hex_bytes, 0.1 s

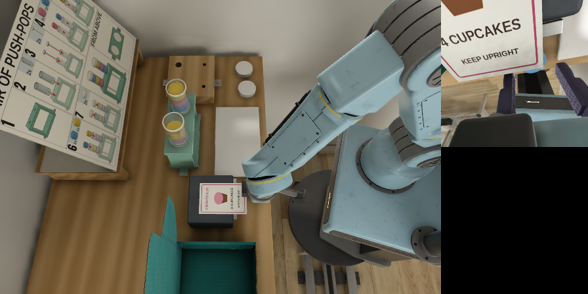R 76 756 192, 0 100 0, 1 0 100, 50. Base. Camera 813, -2 92 40, 100 2 0

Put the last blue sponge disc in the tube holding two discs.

7FF8008328008008004D6800800800
